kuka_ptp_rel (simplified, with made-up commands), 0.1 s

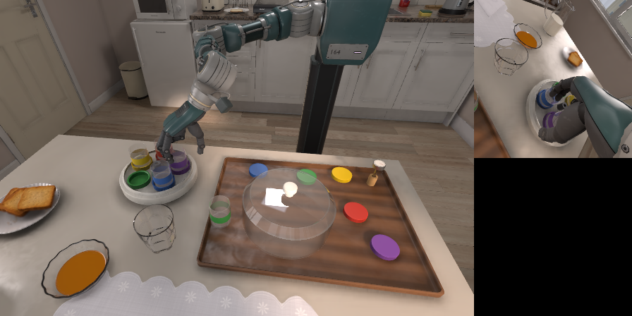R joints 74 61 -70 82 45 -89 79, 606 -453 132, -3 -2 -100, 49 -87 0, 63, tips 15 8 125, 24 86 125, 7 85 125, -10 40 66, -21 39 59. Torso joints 602. Base. Camera 1086 -240 529, -76 -12 -63, -14 99 -2

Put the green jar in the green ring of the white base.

PTP_REL {A1 0.66, A2 -2.36, A3 -1.14, A4 -1.92, A5 0.20, A6 2.03, A7 -1.95}
GRIP(63.0)
